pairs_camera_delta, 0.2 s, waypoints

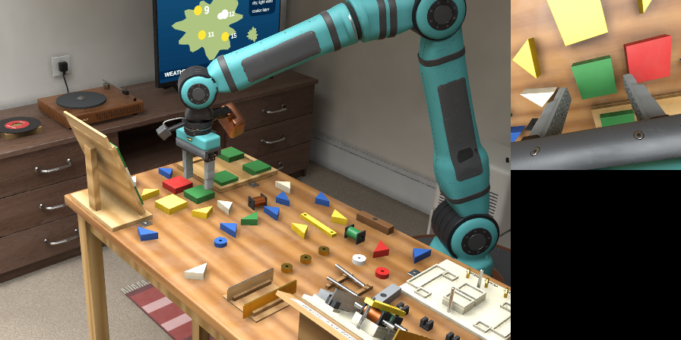R -134 20 1503, -3 91 42, -67 -33 66, 67. Base. Camera 702, 3 -91 -42

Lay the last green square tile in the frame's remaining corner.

position x=+1 y=+6 z=+2 rotation rx=+0.0 ry=+0.0 rz=+0.0 | base forward=+0 left=+0 turn_left=+0.0
